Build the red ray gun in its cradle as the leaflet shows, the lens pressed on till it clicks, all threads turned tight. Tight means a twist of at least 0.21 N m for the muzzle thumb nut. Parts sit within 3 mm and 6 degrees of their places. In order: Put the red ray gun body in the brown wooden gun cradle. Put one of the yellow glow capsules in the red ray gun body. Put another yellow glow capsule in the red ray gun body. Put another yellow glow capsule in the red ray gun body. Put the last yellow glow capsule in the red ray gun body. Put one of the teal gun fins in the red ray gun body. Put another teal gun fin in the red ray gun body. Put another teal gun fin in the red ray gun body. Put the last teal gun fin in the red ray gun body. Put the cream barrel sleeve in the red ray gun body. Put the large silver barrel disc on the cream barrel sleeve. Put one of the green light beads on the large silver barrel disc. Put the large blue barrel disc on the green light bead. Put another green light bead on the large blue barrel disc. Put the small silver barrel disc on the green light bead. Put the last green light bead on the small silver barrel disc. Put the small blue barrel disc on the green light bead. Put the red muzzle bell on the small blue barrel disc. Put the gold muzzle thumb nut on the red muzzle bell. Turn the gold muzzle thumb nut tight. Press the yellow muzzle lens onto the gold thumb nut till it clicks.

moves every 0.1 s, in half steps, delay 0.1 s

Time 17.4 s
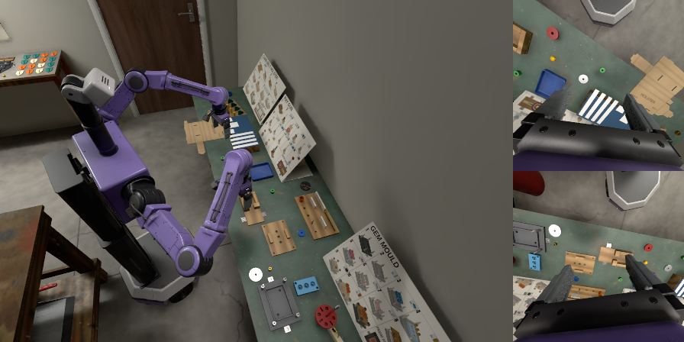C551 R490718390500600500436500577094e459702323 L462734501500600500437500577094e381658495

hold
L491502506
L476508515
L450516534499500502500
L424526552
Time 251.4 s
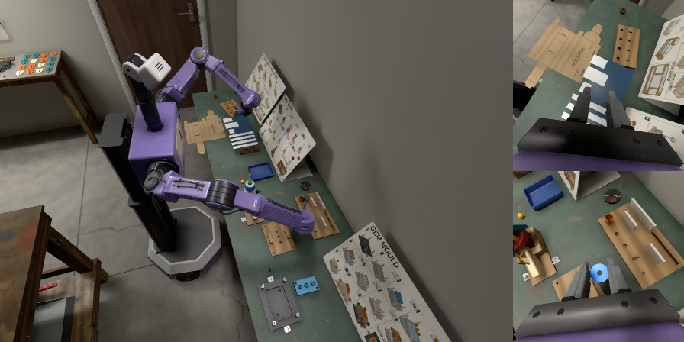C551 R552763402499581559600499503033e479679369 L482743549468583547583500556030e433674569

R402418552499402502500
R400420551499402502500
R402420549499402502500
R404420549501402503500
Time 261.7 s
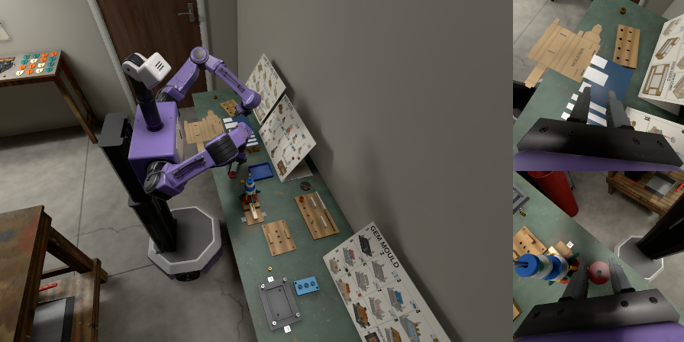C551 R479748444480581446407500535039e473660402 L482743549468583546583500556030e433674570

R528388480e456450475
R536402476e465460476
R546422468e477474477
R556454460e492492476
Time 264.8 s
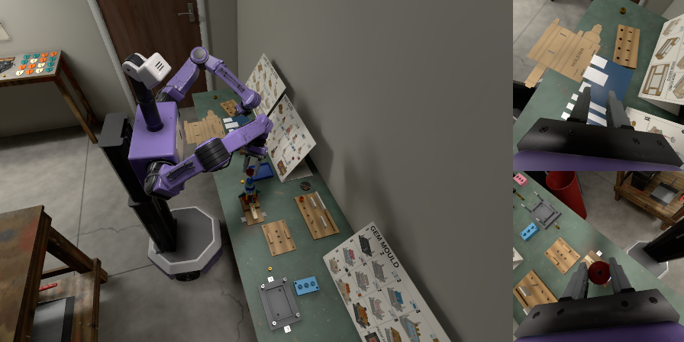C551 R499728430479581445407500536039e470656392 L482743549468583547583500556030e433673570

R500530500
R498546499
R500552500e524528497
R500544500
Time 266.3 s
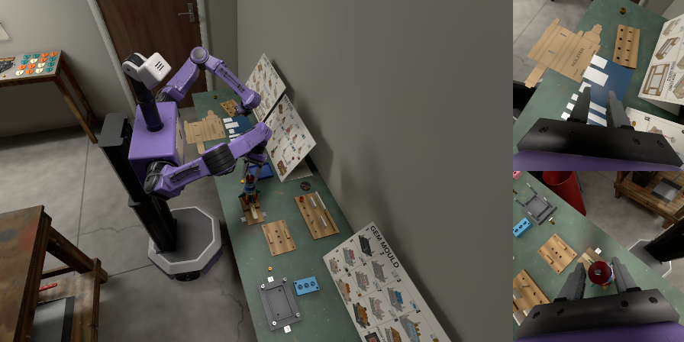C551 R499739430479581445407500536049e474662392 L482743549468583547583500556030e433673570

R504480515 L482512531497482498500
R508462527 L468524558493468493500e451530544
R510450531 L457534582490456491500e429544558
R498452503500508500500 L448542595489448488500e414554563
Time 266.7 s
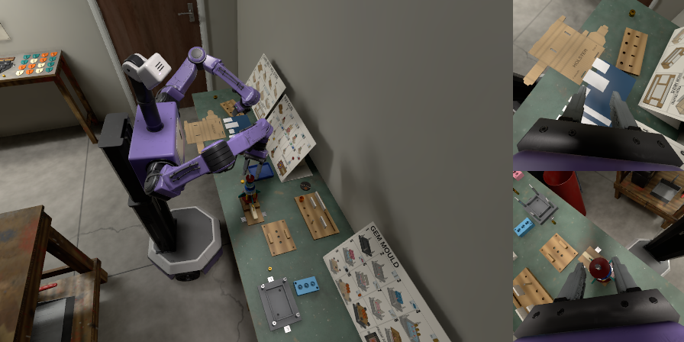C551 R501733433479581445407500536049e472659395 L477747558464586537571500570044e425678577

R482464462500518500500 L446542598490446486500e406558557
R471480418500528500500 L447542597493446486500e404564549
R475494391501532498500 L449540593493444486500
R490510382503536499500e479500399 L450542596494444484500
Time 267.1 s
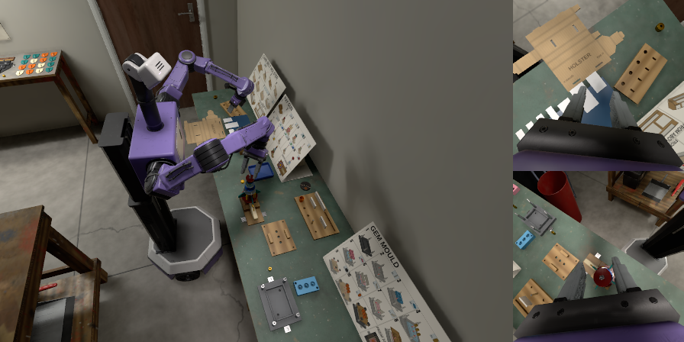C551 R497728425473581448411500546049e469656390 L468754575462590520547500588044e412686585

R509522383502536501500e487518405 L452542600496444485500
R527532385500536500500e496528417 L452544603498446484500
R537538385500536500500e496534427 L454542604498446484500
R541540385500536500500e499536434 L452542603501446484500
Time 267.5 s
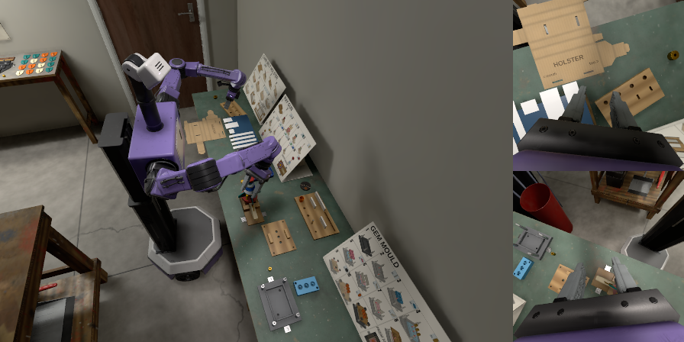C551 R499732403463582457424500565049e466657372 L459762593467594504512500599044e395700589

R541540385500536500500e497540440 L451542605502444482500
R541538385498534499500e498540446 L453540606504444483500
R541538390498532499500e498540453 L453542606506444485500
R532530410498526499500 L453540608508446484500
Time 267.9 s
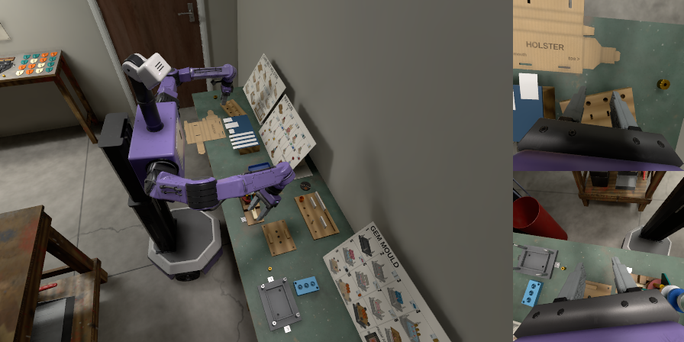C551 R507739382454582467441499581049e465665360 L451770612479597494476501597044e384714588

R522524435498520499500 L453540608510444485500
R512512465 L452540610510444485500
L451540612512444486500
R502500497 L454540611513446487500
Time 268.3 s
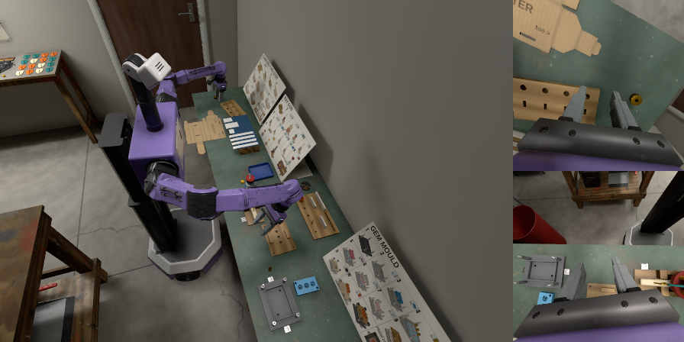C551 R510743372450582472451500587049e465669356 L442778632490599493444501583044e380719586

L456536608515448488500e512500503
L465526587514458490500e512498503
L476518561510472492500e511498502
L489508534508486496500
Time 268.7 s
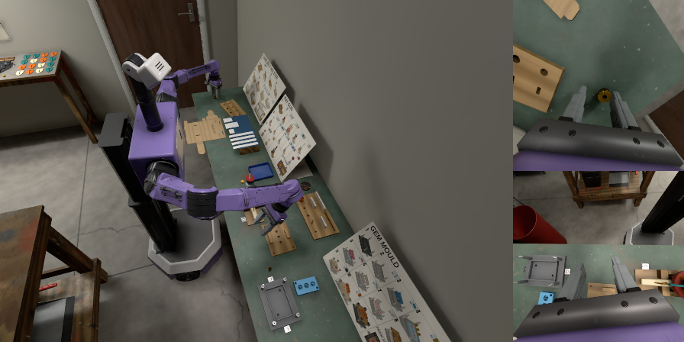C551 R511743371451582472451500587049e465669356 L434784650499600498421501562044e381720587

L496500517
L501498506503498499500
hold
L500498500
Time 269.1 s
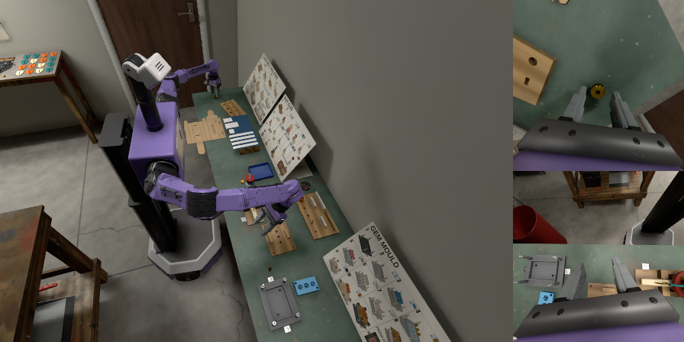C551 R511743371451582472451500587049e465669356 L433785653500600500419500558044e382719587

hold
hold
hold
L502512501
L502522501
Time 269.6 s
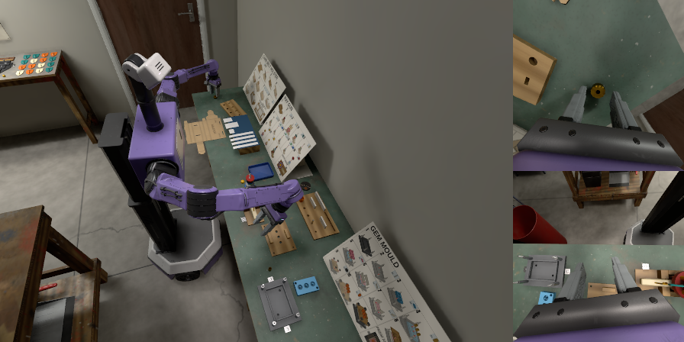C551 R511743371451582472451500587049e465669356 L433785653500600500419500558044e382719587

L500528500e510486507
L500528500e506484502
L498520499
L500514500
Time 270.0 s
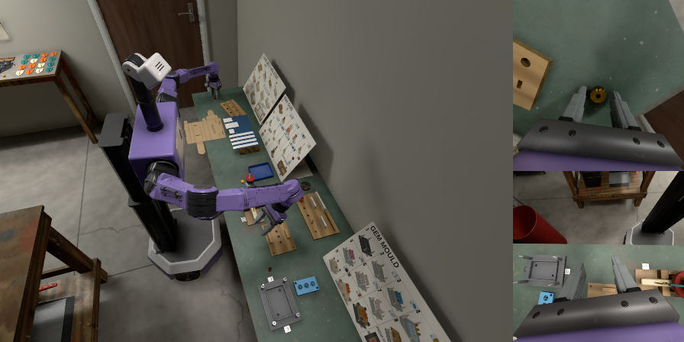C551 R511743371451582472451500587049e465669356 L433790653500600500419500558044e384717587

hold
hold
hold
L500500500500500500460
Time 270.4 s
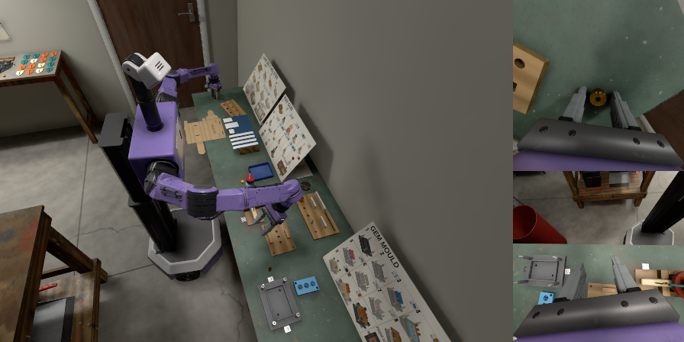C551 R511743371451582472451500587049e465669355 L433791653500600500419500558044e384717588

L498500499500500500460
L500500500500500500460
L500500500500500500490
L500498500500500500490
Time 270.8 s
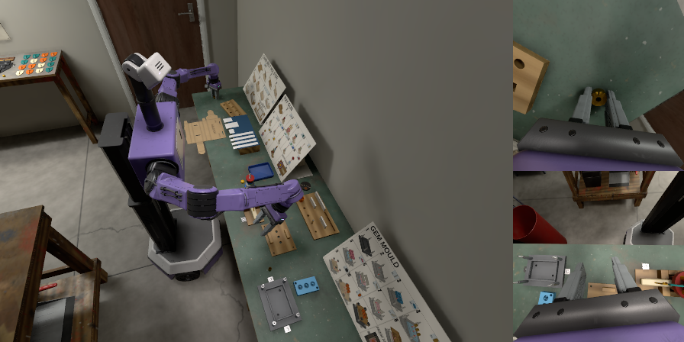C551 R511743371451582472451500587049e465669355 L433792653500600500419500558027e384716588

L500498500500500500490
hold
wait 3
L503482495
L507464486
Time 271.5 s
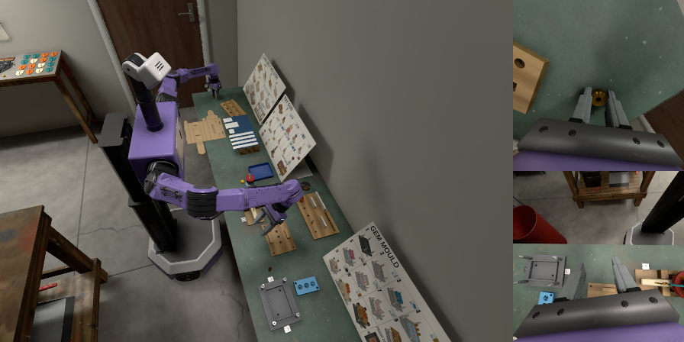C551 R511743371451582472451500587049e465669356 L433791653500600500419500558027e384717588

L522452457
L535450427
L545452405
L551452397e470520487
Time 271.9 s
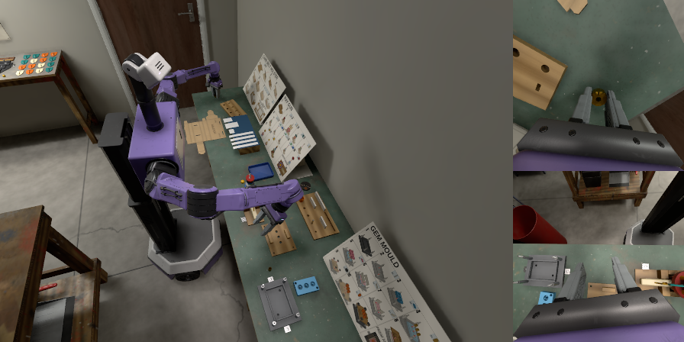C551 R511743371451582472451500587049e465669356 L437784646500600501419500558027e379720586

L553456393e481512492
L554456392e492504497
L554458392
L554456392
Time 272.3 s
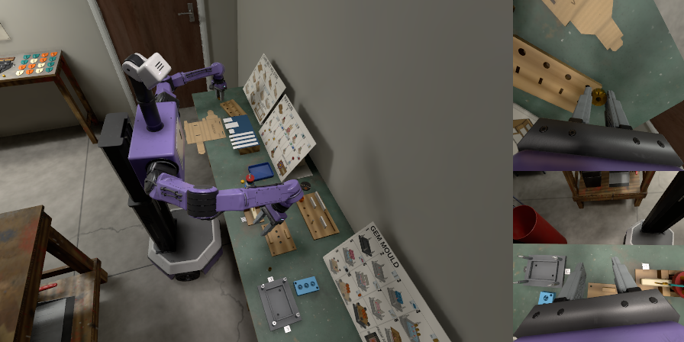C551 R511743371451582472451500587049e465669356 L446775627500600501419499558027e374723584

L554456392
L554456392
L554456392
L554456392
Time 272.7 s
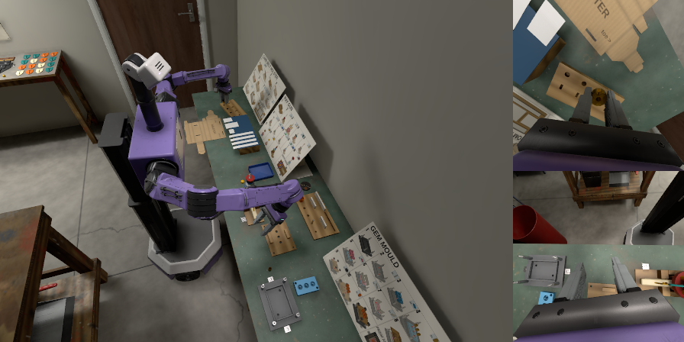C551 R511743371451582472451500587049e465669356 L456767607500600501419499558027e375719585

L554458392
L554456392
L555456390
L555456390
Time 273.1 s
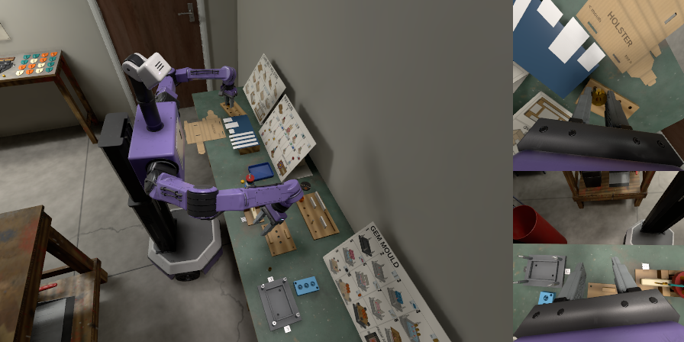C551 R511743371451582472451500587049e465669356 L466759588500600501419499558027e382712588

L554456392
L554456392
L552456390
L552458390
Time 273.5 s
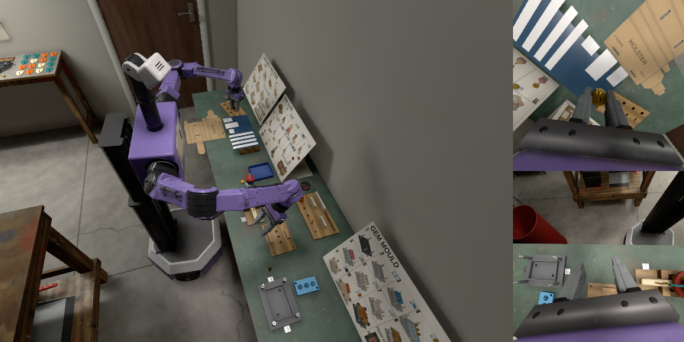C551 R511743371451582472451500587049e465669356 L476751568500600501419499558027e395701589

L546460389
L538464386
L530468380
L522472378
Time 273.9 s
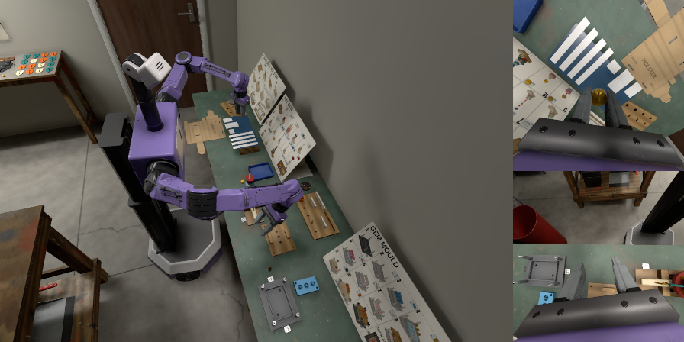C551 R511743371451582472451500587049e465669356 L484744547500600501419499558027e410688586

L519476375e571446456
L517478374e571450449
L517478374e572454443
L516478376e571454434
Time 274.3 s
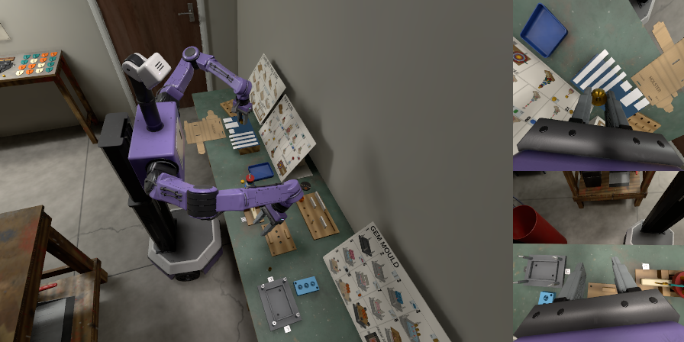C551 R511743371451582472451500587049e465669356 L488738522500600501419499558027e427675574

L516478376e568458428
L517478374e565460421
L517478374e562464416
L517476374e558468411
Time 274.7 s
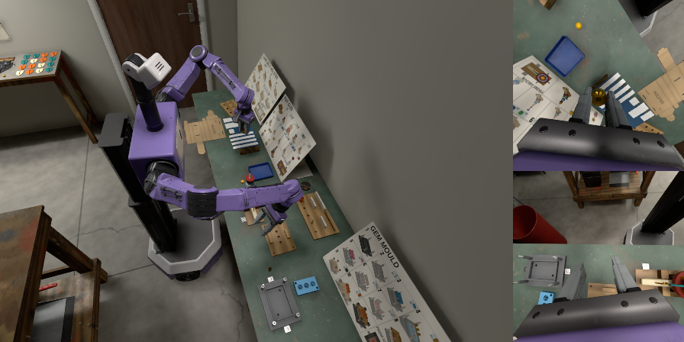C551 R511743371451582472451500587049e465669356 L491735502500600501419499558027e436669564

L517478374e553474408
L517478374e547480402
L516478376e542484398
L516478376e537488395
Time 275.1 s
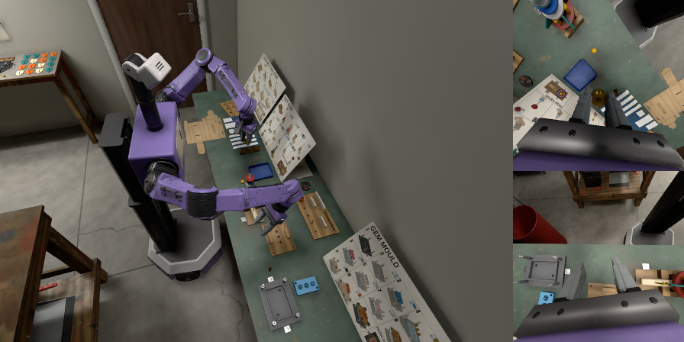C551 R511743371451582472451500587049e465669356 L494731479500600501419499558027e446663546

L516478376e532494391
L517478374e527500388
L519478375e522506385
L518478377e515512385
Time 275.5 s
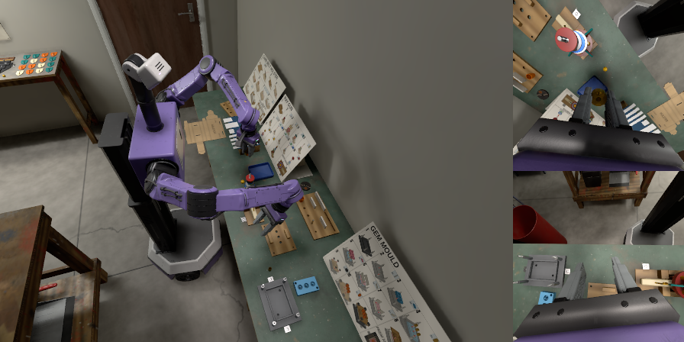C551 R511743371451582472451500587049e465669356 L497726456499600501419499558027e452662526

L516488395e509518397
L511500416e505522417
L508512445
L506520470
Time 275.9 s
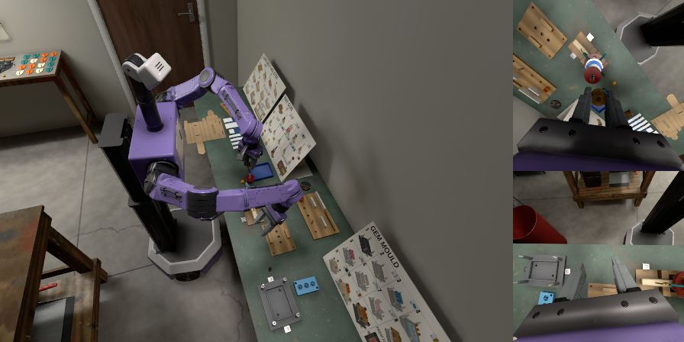C551 R511743371451582472451500587049e465669356 L499724436499600501419499558027e455665507

L503522488
L502518497
L500512500
hold
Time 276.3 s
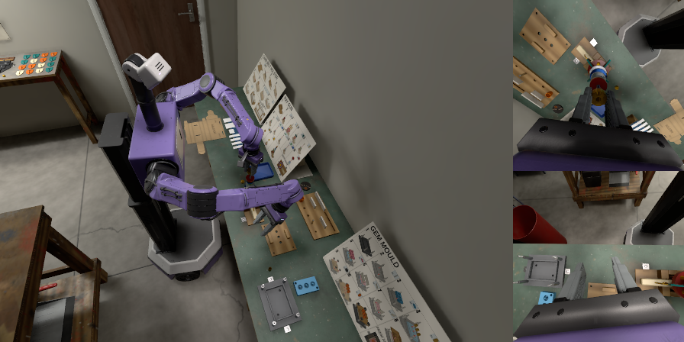C551 R511743371451582472451500587049e465669356 L500728432500600500419500558027e455667503

hold
hold
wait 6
L500502500
L500506500
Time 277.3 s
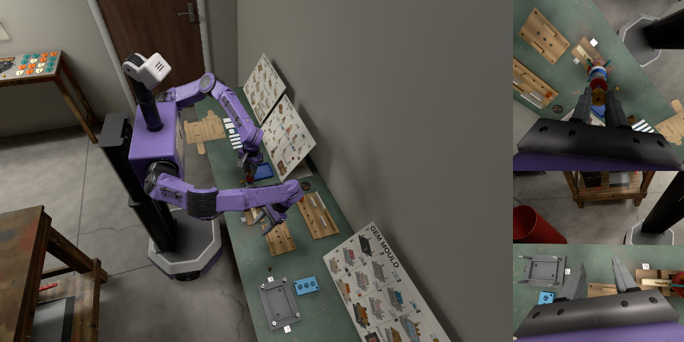C551 R511743371451582472451500587049e465669356 L500728432500600500419500558027e455668503

L500510500
L499512502
L499512502
L499512502
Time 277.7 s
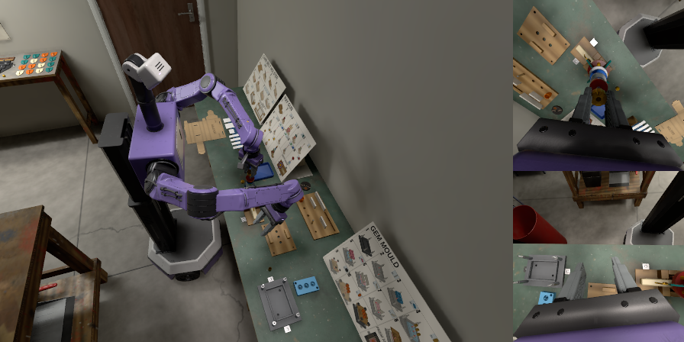C551 R511743371451582472451500587049e465669356 L500730432500600500419500558027e456668503

L500512500
L500512500
L500512500
L500512500
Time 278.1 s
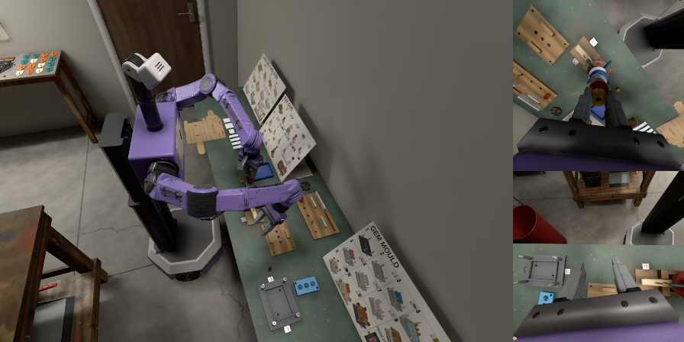C551 R511743371451582472451500587049e465669356 L500733432500600500419500558027e456669503

L500512500
L499512502
L499512502e507508504
L500510500
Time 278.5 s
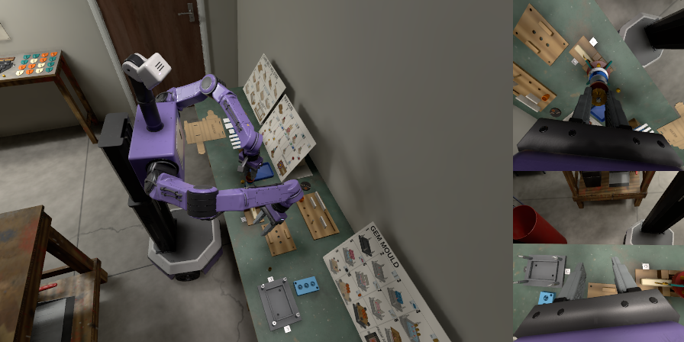C551 R511743371451582472451500587049e465669356 L500735432500600500419500558027e457669503

L500508500
hold
hold
hold
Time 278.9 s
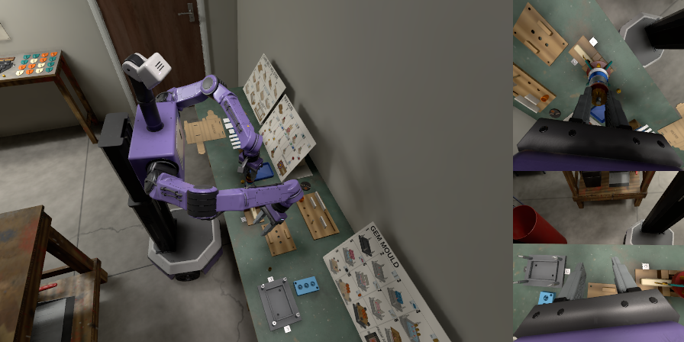C551 R511743371451582472451500587049e465669356 L500736432500600500419500558027e457670503

hold
L500500500500546500500
L500500500500590500500e519530515
L500502500500620500500
L500502500500626500500e523544516
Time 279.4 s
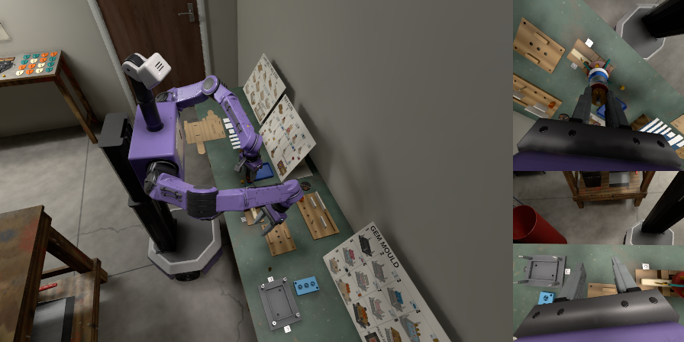C551 R511743371451582472451500587049e465669356 L500736432500600500436500577027e459672504

L499502502500628500500
L499502502500626500500e521548512
L499502502500626500500
L500502500502626501500e515550506
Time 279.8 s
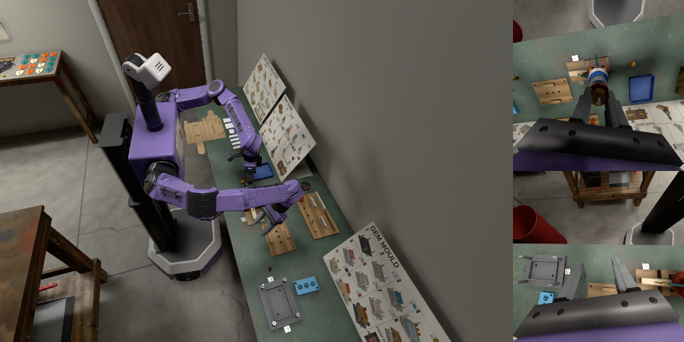C551 R511743371451582472451500587049e465669355 L500736432500600500522500598027e463682508

L500502500502628501500
L500502500502626501500e512550501
L499502502500626500500
L500502500500626500500e509548497
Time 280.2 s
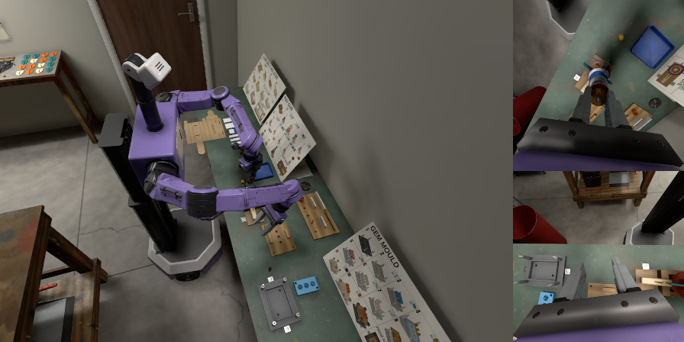C551 R511743371451582472451500587049e465669356 L500737432500600500581500559027e465689508

L500502500500628500500
L498502499500628500500e507548490
L498502499500628500500
L500502500500626500500e502550489
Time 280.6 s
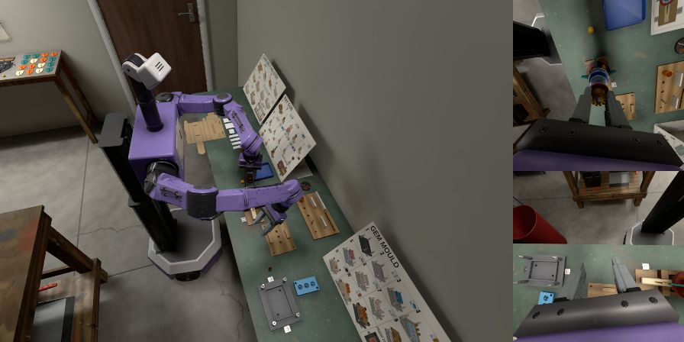C551 R511743371451582472451500587049e465669356 L500737432500600500596500471027e467699507

L500502500500626500500
L500504500500618500500e499522497
L498504499500582500500
hold
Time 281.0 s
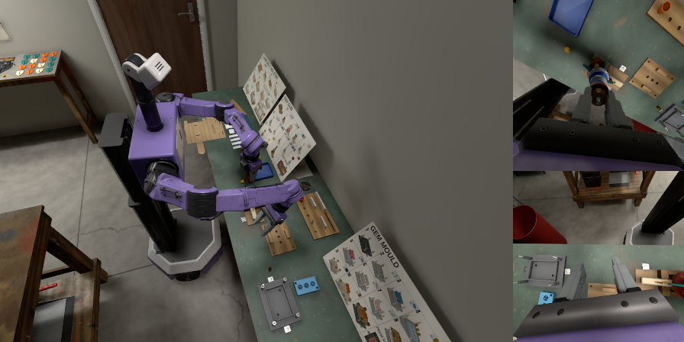C551 R511743371451582472451500587049e465669356 L500737432500600500548500412027e467704506

L500502500500510500500
hold
hold
L500500500500500500500
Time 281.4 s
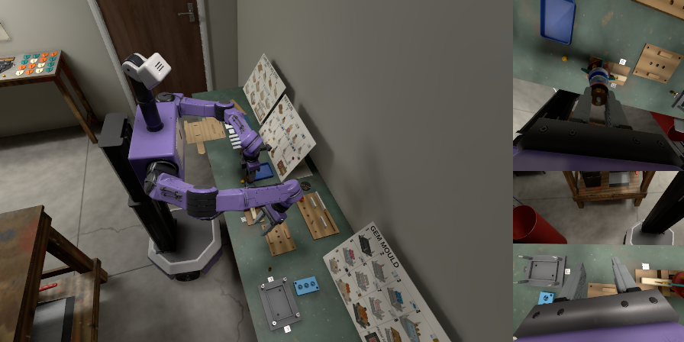C551 R511743371451582472451500587049e465669356 L500737432500600500539500408027e467704506

hold
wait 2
L500500500500454500510
L500502500500408500500e499466509
L500502500500378500500e498460511
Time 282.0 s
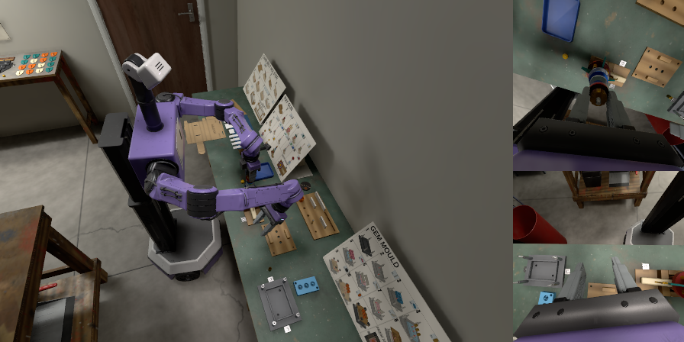C551 R511743371451582472451500587049e465669356 L500737432500600500553500415037e467703506

L500500500500374500500
L499498502500372500500e496456507
L499498502500372500500
L497498501500374500500e492458502
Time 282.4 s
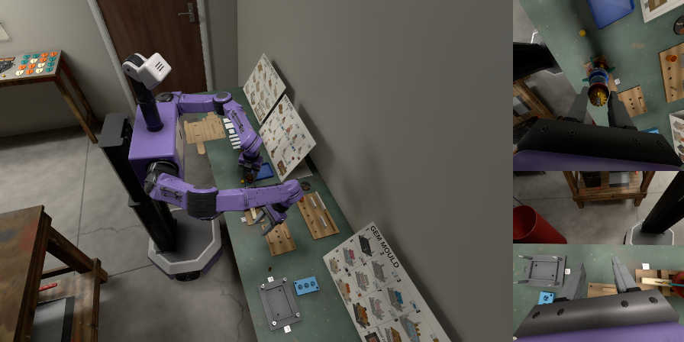C551 R511743371451582472451500587049e465669356 L500737432500600500600500491037e466692508

L500498500500374500500
L500498500500374500500e488456497
L500498500500374500500
L500500500500374500500e486460495
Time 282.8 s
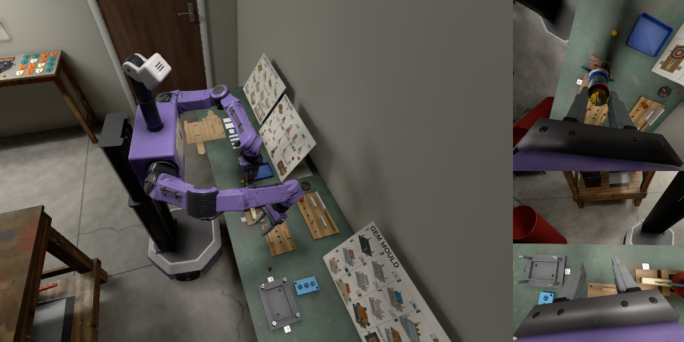C551 R511743371451582472451500587049e465669356 L500737432500600501581500558037e464686508

L500498500498374499500
L500498500498374499500e483460493
L500498500500374500500
L500498500499372502500e480464487
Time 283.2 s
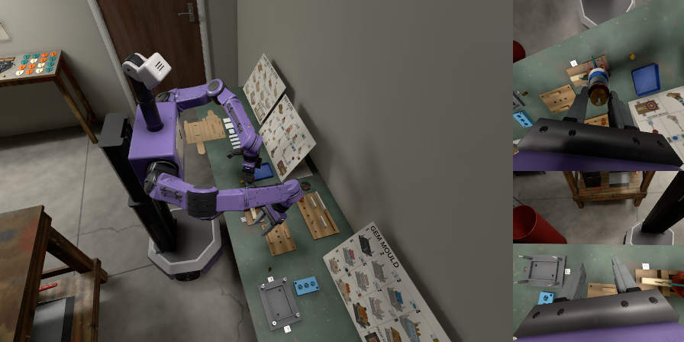C551 R511743371451582472451500587049e465669356 L500737432500600500513500599037e461678506

L500498500500380500500
L499500502500418500500
hold
L500498500
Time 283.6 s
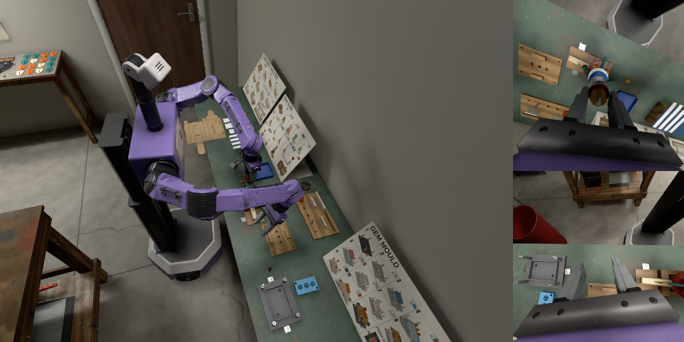C551 R511743371451582472451500587049e465669356 L500737432500600501449499586037e458671503

L500500500498500499463
hold
hold
hold
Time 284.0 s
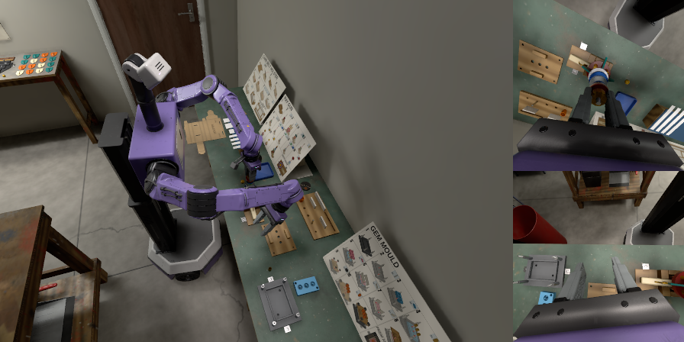C551 R511743371451582472451500587049e465669356 L500736432500600500448500586027e457670504

L500500500500508500500
L500500500500546500500e512518508
L499500502500588500500
L500500500500618500500e524542518
